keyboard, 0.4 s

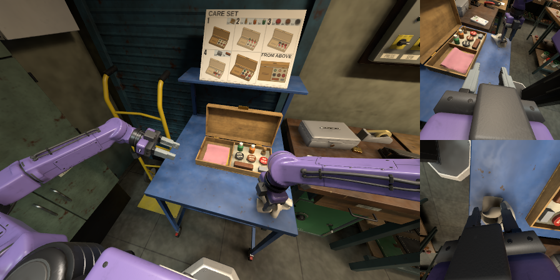R 199 519 219, 1 100 0, -12 0 99, 47. L -139 404 361, 91 39 -11, -12 0 -99, 45. Base. Camera 1412, 0 69 72, 100 0 0

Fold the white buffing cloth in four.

R> a1 f33
